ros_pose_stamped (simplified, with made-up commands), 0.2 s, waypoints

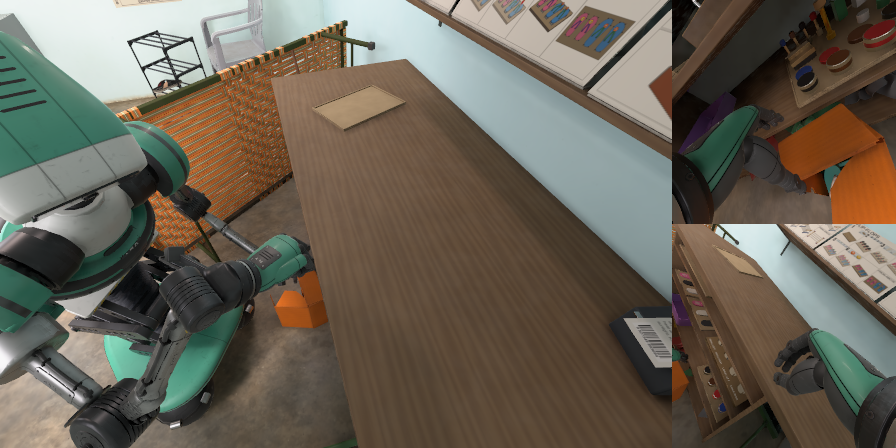R 608 1 893, 14 32 -94, 36 87 35, 6, tips 15 36 125, 24 57 125, 6 57 125, -10 41 66, -21 39 60. L 442 343 262, 13 10 -99, -79 -59 -16, 96, tips 15 12 123, 22 -106 124, 4 -106 125, -12 -107 121, -28 -104 102. Base. Camera 787 -274 1369, -21 63 -75, 96 27 -4
right_pose: {position: {x: 0.6083, y: 0.0010, z: 0.8935}, orientation: {x: 0.193, y: 0.965, z: 0.171, w: 0.041}}
right_gripper: {position: 0.0057}
right_thumb: {thumb_x: 0.0153, thumb_y: 0.0363, thumb_z: 0.1247}
right_index: {index_x: 0.0241, index_y: 0.0573, index_z: 0.1248}
right_middle: {middle_x: 0.0064, middle_y: 0.0567, middle_z: 0.1250}
right_ring: {ring_x: -0.0100, ring_y: 0.0407, ring_z: 0.0659}
right_little: {little_x: -0.0210, little_y: 0.0394, little_z: 0.0599}
left_pose: {position: {x: 0.4418, y: 0.3426, z: 0.2624}, orientation: {x: -0.892, y: 0.445, z: -0.036, w: 0.072}}
left_gripper: {position: 0.0960}
left_thumb: {thumb_x: 0.0148, thumb_y: 0.0121, thumb_z: 0.1229}
left_index: {index_x: 0.0215, index_y: -0.1056, index_z: 0.1243}
left_middle: {middle_x: 0.0042, middle_y: -0.1063, middle_z: 0.1251}
left_ring: {ring_x: -0.0123, ring_y: -0.1065, ring_z: 0.1213}
left_little: {little_x: -0.0283, little_y: -0.1043, little_z: 0.1023}
base: {forward: 0.0000, left: 0.0000, turn_left: 0.000}

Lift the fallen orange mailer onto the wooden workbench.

right_pose: {position: {x: 0.6085, y: 0.0009, z: 0.8932}, orientation: {x: 0.193, y: 0.965, z: 0.171, w: 0.040}}
right_gripper: {position: 0.0055}
right_thumb: {thumb_x: 0.0152, thumb_y: 0.0360, thumb_z: 0.1247}
right_index: {index_x: 0.0249, index_y: 0.0566, index_z: 0.1248}
right_middle: {middle_x: 0.0064, middle_y: 0.0568, middle_z: 0.1250}
right_little: {little_x: -0.0216, little_y: 0.0394, little_z: 0.0599}
left_pose: {position: {x: 0.4423, y: 0.3412, z: 0.2435}, orientation: {x: -0.891, y: 0.445, z: -0.040, w: 0.075}}
left_thumb: {thumb_x: 0.0149, thumb_y: 0.0122, thumb_z: 0.1226}
left_index: {index_x: 0.0215, index_y: -0.1063, index_z: 0.1243}
left_middle: {middle_x: 0.0042, middle_y: -0.1065, middle_z: 0.1251}
left_ring: {ring_x: -0.0120, ring_y: -0.1071, ring_z: 0.1217}
left_little: {little_x: -0.0284, little_y: -0.1048, little_z: 0.1021}
base: {forward: 0.0000, left: 0.0001, turn_left: 0.000}
